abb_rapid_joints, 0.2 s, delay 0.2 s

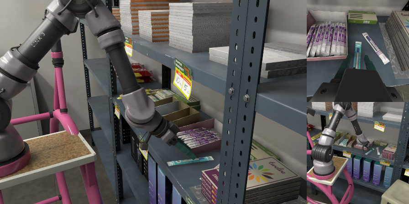R joints -83 39 -23 125 -20 -36 40, 474 478 989, 22 67 -71, 95 -31 0, 42. Camera 1140 -61 1493, -81 48 -35, 51 86 -1
MoveAbsJ [-83.1,39.1,-22.9,124.5,-19.9,-36.3,40.2], vmax, fine, tool0;
g_MoveTo 41.8;

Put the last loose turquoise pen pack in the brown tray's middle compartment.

MoveAbsJ [-83.6,42.6,-23.4,123.7,-17.4,-39.2,40.6], vmax, fine, tool0;
